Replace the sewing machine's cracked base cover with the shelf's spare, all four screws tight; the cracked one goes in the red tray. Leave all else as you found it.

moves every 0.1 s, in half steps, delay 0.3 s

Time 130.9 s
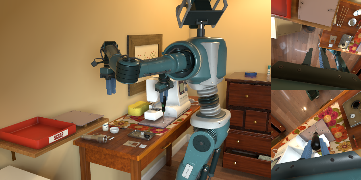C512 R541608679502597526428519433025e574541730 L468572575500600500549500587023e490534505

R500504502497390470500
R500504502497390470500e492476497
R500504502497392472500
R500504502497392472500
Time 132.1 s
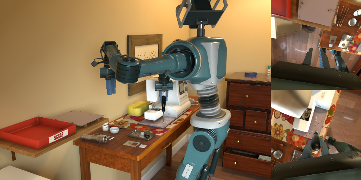C512 R541608680501597526598493521025e569525727 L468572575500600500549500587023e490534505

R500504502497392472500
R498504500497392470500
R498504500499392470500e485474487
R500506500497392472500
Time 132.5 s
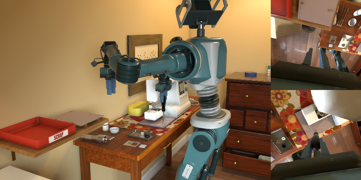C512 R541608679501597526550477584025e567520726 L468572575500600500549500587023e490534505

R500504502497392472500e498492496
R500504502497390470500e500504500
R500506502497392470500
R502504500500400474500
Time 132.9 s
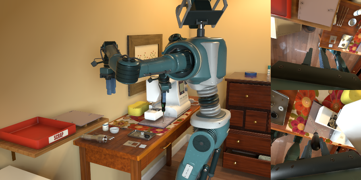C512 R541608679502597526480475595025e565516724 L468572575500600500549500587023e490534505

R502500500501436484500
R500498502500482496500
R498496502501540510500
R498496502502584524500
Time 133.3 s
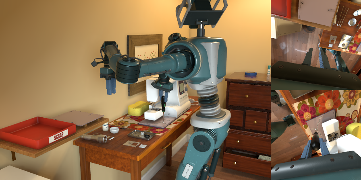C512 R541608679501596526416487553025e564515723 L468572575500600500549500587023e490534505

R500498502503602528500
R500500500501604528500
R498500500501606530500
R500500500503606530500e507516507
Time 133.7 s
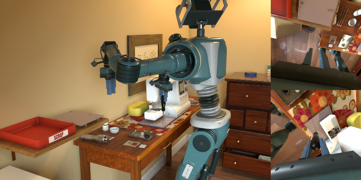C512 R541607679502597526454477586025e566517725 L468572575500600500549500587023e490534505

R502500500503606528500
R500500500501606528500
R500500502501606530500
R502500502503606530500e509516507
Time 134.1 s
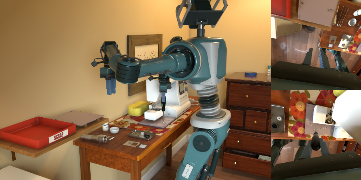C512 R541607679501597526535475590025e568522726 L468572575500600500549500587023e490534505

R502500500503606530500
R500500500503606528500
R500500500501606528500
R500500500501606530500e508520503
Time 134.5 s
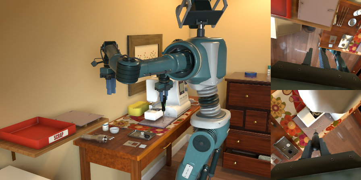C512 R541607680501597526593489536025e570526728 L468572575500600500549500587023e490534505

R502500500503606530500
R502500500503606530500
R500500498503606530500e507518505
R500500498501606528500e504512502
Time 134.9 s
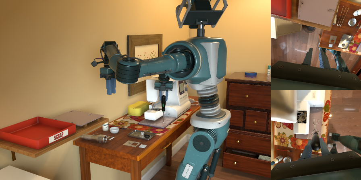C512 R541607680501597526590510458025e572531729 L468572575500600500549500587023e490534505

R500500498501606528500e502508500
R502500498503606528500
R500500498503606530500
R500502500503606530500e506522501
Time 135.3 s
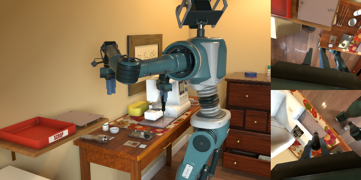C512 R541607679502597526530524408025e573534730 L468572575500600500549500587023e490534505

R500500500503606528500
R500500498501606528500
R500500498503606528500e506522501
R500500500503606530500
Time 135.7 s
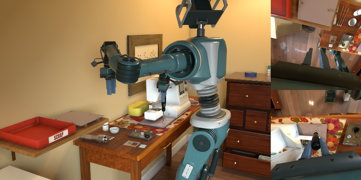C512 R541607679501597526450523417025e574539730 L468572575500600500549500587023e490534505

R498500500503606530500e506520499
R498500500502598526500
R498504500501560516500
R500508500501522506500
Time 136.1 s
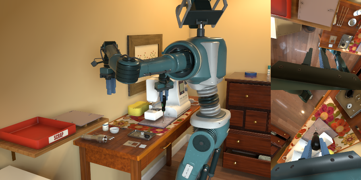C512 R541607679501597526402506480025e576544730 L468572575500600500549500587023e490534505

hold
hold
hold
R500500502
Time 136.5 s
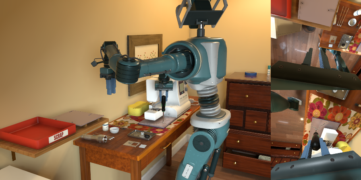C512 R541608679501596527400499508025e576546729 L468572575500600500549500587023e490534505

R498496500
R500496500
hold
hold
hold
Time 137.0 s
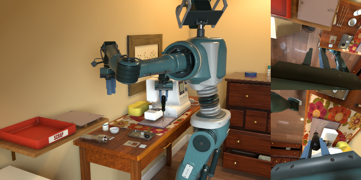C512 R540607679502597526400500507025e576546730 L468572575500600500549500587023e490534505

R500500498
hold
R502504500
R502508502
R500506502
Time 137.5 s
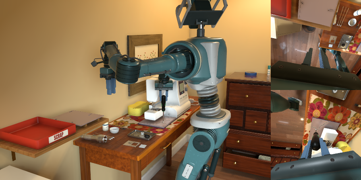C512 R541607679502596526400500507025e576546729 L468572575500600500549500587023e490534505

hold
hold
R500504500497456488500e498486502
R500504500498412476500
R500504500497394472500
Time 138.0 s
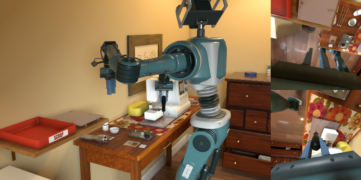C512 R541608679502596526400500507025e576546729 L468572575500600500549500587023e490534505

R500504502497394472500
R500504502495392472500e498474502
R500504502497392472500
R500504502497392472500
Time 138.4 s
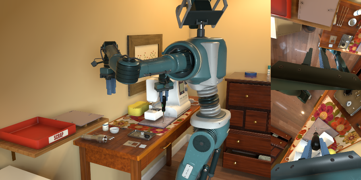C512 R541608679502596527416516448025e574542730 L468572575500600500549500587023e490534505

R500504502497392470500e492474499
R500504502497392470500
R500504502497392472500
R500504502497392472500
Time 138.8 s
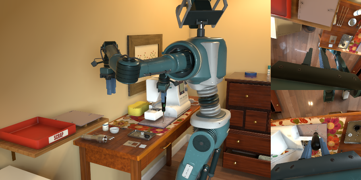C512 R541608679502596526483526405025e573536729 L468572575500600500549500587023e490534505

R498504502497394470500
R498504502497394470500e492474497
R498504502497392470500
R500504502497392472500
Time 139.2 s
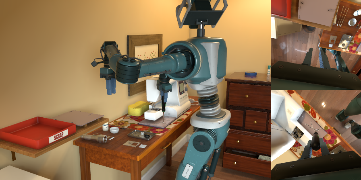C512 R541608679501596526561520423025e571532729 L468572575500600500549500587023e490534505

R498504502497392472500
R498504502497392470500e491474495
R498504502497394470500
R498504500497394472500
